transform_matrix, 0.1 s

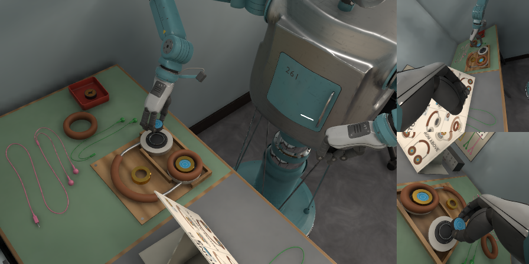R 457 -259 105, 0 0 -100, 98 17 0, 33, tips 15 22 124, 21 70 125, 4 70 126. L 385 202 309, 0 0 -100, -57 82 0, 0, tips 21 -44 80, 18 -45 123, 6 -44 75. Base. Camera 1004 285 969, -53 -38 -75, -67 73 10
right matrix: -0.174 0.985 -0.001 0.457 0.985 0.174 0.002 -0.259 0.002 -0.001 -1.000 0.105; gripper: 0.033; thumb: 0.015 0.022 0.124; index: 0.021 0.070 0.125; middle: 0.004 0.070 0.126
left matrix: -0.823 -0.568 0.002 0.385 -0.568 0.823 0.003 0.202 -0.004 0.001 -1.000 0.309; gripper: 0.000; thumb: 0.021 -0.044 0.080; index: 0.018 -0.045 0.123; middle: 0.006 -0.044 0.075
base: 0.000 0.000 0.000

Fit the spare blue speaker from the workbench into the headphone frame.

right matrix: -0.174 0.985 -0.002 0.457 0.985 0.174 0.002 -0.259 0.002 -0.001 -1.000 0.103; gripper: 0.019; thumb: 0.016 0.033 0.122; index: 0.021 0.063 0.124; middle: 0.004 0.066 0.124
left matrix: -0.823 -0.568 0.002 0.386 -0.568 0.823 0.003 0.202 -0.003 0.002 -1.000 0.308; thumb: 0.021 -0.044 0.081; index: 0.017 -0.047 0.124
